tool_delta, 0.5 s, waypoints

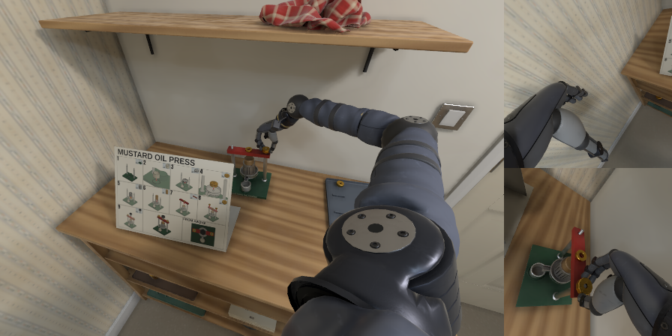R 56 478 666, 1 100 0, -79 1 61, 24, tips 13 26 124, 24 66 125, 6 65 124, -10 40 61, -21 40 55. L -543 241 75, 0 100 0, 73 0 -68, 96, tips 15 12 123, 21 -106 124, 4 -106 125, -13 -107 122, -28 -104 102. Base. Head -47 41. Camera 669, 0 66 75, 100 0 0

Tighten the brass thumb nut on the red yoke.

R501501500499501588484t505524493i498487497m500488496r500501496l499501496 L500500500 B500500500 E501500
